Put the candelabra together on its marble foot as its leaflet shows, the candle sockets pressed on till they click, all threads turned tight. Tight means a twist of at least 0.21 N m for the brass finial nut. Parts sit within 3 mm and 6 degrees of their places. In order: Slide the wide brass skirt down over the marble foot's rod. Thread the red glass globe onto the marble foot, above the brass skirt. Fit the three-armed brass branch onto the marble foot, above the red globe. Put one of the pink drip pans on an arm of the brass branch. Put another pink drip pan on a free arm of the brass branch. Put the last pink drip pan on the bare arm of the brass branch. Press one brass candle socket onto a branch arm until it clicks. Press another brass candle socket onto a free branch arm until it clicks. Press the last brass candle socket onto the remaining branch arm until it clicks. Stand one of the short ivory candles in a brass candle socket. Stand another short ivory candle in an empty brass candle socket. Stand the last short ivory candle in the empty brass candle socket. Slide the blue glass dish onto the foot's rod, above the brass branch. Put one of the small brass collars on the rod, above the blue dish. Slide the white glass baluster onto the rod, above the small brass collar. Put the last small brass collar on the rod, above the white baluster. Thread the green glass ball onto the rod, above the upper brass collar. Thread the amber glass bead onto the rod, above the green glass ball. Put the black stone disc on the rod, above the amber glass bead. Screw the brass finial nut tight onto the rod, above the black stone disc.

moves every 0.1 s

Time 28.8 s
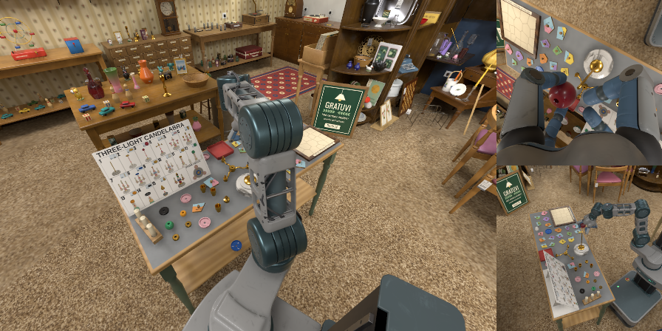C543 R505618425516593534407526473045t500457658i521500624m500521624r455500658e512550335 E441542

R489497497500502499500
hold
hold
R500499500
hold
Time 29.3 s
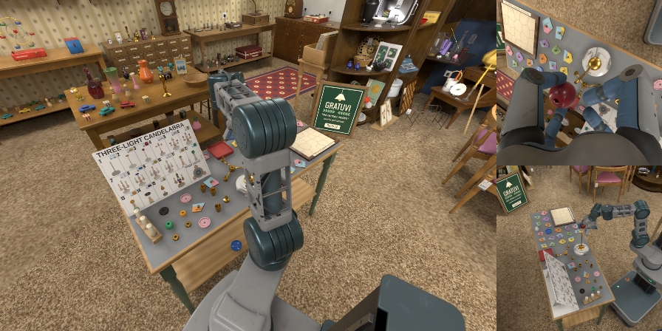C543 R502618424517593533407527474045t500457658i521500624m500521624r455500658e510550335 E441542

R499501500
R500509500
R500516500500501500500e505503503
R500519500
R500518500
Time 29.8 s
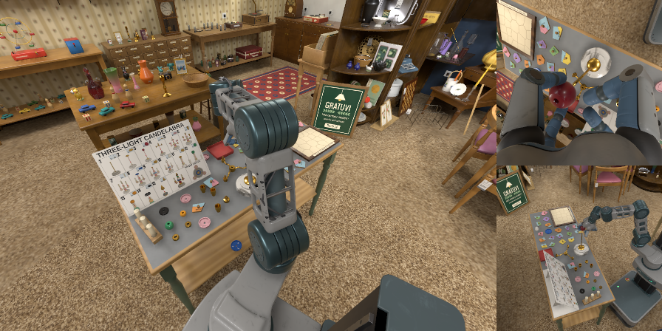C543 R502624424518593533407527475045t500457658i521500624m500521624r455500658e511551337 E441542

R499516500
R499515500
R500519500
R501526500
R500530499
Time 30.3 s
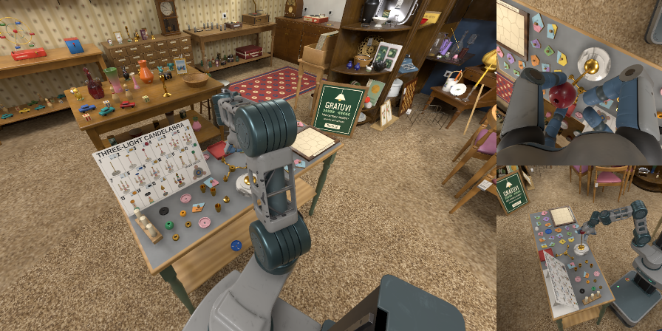C543 R502635424518593533407527475045t500457657i521500624m500521624r455500658e511552339 E441542

R500531499
R500531499
R500531499
R500531499
R501531499
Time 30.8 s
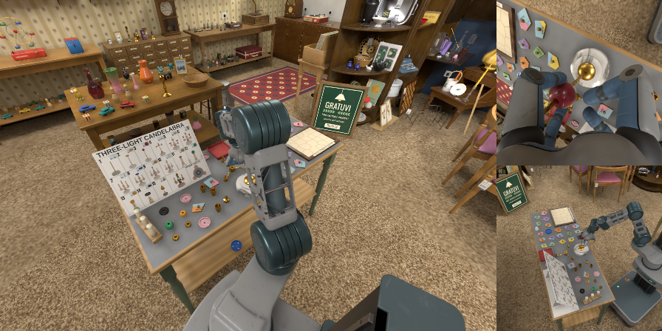C543 R502652424518593533407527475045t500457657i521500624m500521624r455500658e509555344 E441542

R501532499
R501532499
R500531499
R500531499
R500531499
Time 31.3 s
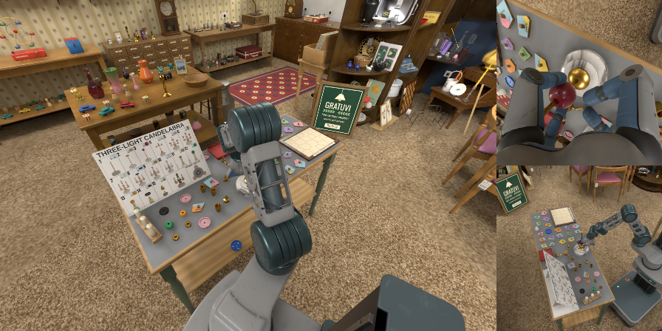C543 R502669424518593533407527475045t500457657i521500624m500521624r455500658e506560352 E441542

R500529499
R500523499e497512510
R501516499e500510506
R501508499
hold
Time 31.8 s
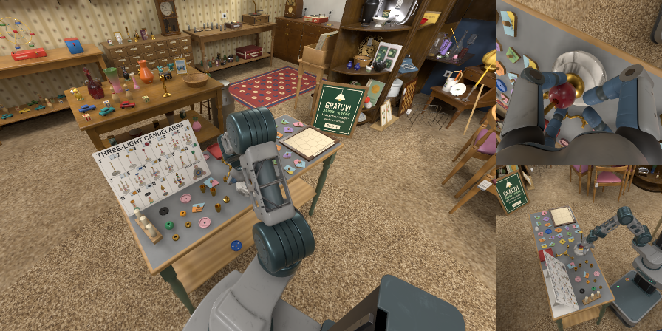C543 R502678424517593533407527475045t500457657i521500624m500521624r455500658e505565356 E441542

hold
hold
Rt500486500r493500500
Rt500479499r489500500
Rt500479498r487500500
Rt500495499r491500500
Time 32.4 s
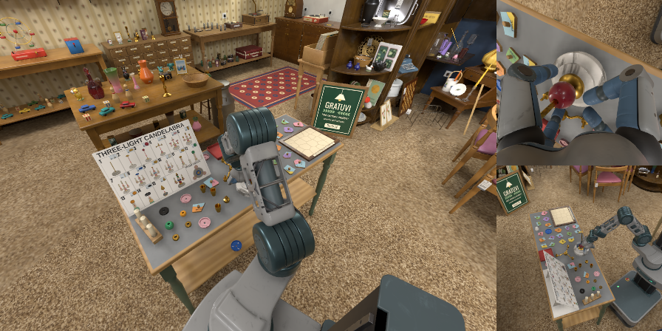C543 R502678424518593533407527475064t500438657i521500624m500521624r446500658e505565356 E441542

Rt500507501r501500500
Rt500511501r505500499
Rt500508501
hold
hold
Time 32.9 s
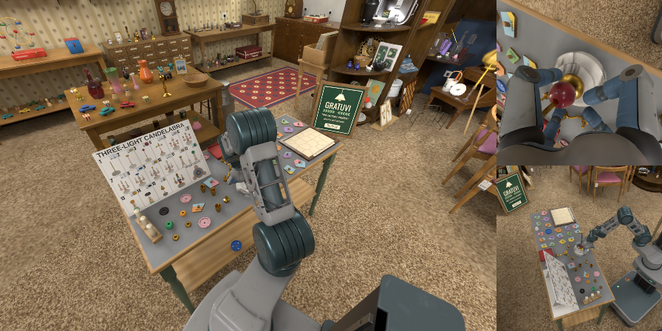C543 R502678424518593533407527475054t500448658i521500624m500521624r448500657e505565356 E441542

R496496492500499500500
R491492483499498500500
R484487471497496500500
R479483463495492499500
R476480457494490498500
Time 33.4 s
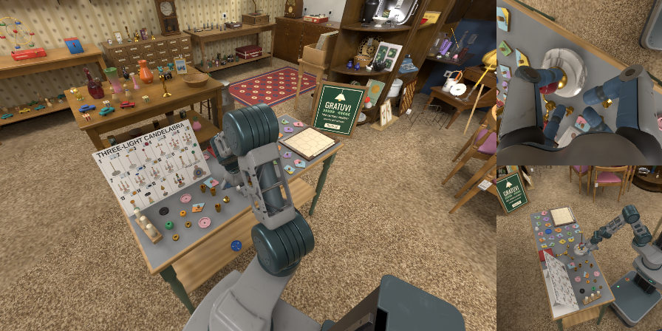C543 R495672411516594531410526466054t500448658i521500624m500521624r448500657e504559348 E441542

R474478455494490499500
R472478455494489499500
R471477456493489499500
R469477458493489499500
R467476460493489499500
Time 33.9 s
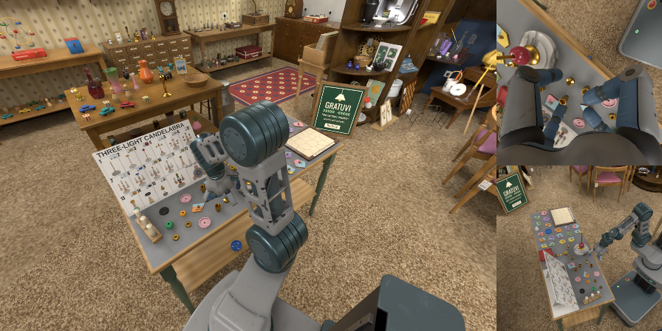C543 R479660388512596524419523447054t500448658i521500624m500521624r448500657e506550332 E441542

R466475462493489500500
R464475464493489500500
R462474466494489500500
R460474467494489500500
R460473469494489500500
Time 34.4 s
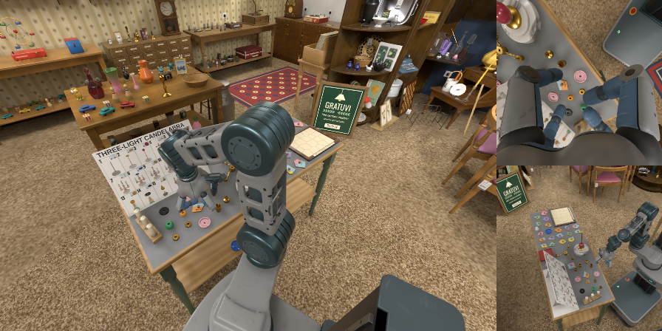C543 R460646369508598516431517430054t500448658i521500624m500521624r448500657e508547324 E441542

R458473471494488500500
R457473472494488500500
R456473473494489501500
R457473473494489501500
R457473473494488501500
